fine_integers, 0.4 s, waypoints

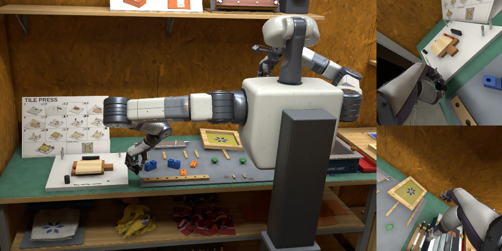R 611 -125 405, 0 0 -100, 100 0 0, 96, tips 15 -12 123, 21 106 124, 4 106 125, -13 107 122, -28 104 102. L 413 483 79, 0 1 -100, -17 -99 -1, 14, tips 15 -30 124, 24 -59 125, 6 -59 125, -10 -43 56, -22 -42 51. Base. Camera -1133 538 869, 92 -16 -36, -16 -99 4
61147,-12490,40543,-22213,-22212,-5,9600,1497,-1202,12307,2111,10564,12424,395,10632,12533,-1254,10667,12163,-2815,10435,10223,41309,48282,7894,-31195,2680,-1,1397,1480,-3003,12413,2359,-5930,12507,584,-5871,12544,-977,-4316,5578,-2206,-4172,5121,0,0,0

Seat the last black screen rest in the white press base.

61162,-12489,40538,-22213,-22214,0,9600,1492,-1200,12307,2112,10562,12425,393,10631,12533,-1256,10666,12164,-2816,10434,10224,41476,57677,6878,-31063,-2397,12,0,1600,-4228,12109,2262,-5365,12329,549,-5164,12227,-986,-4340,5565,-2174,-4172,5119,2,12,-2
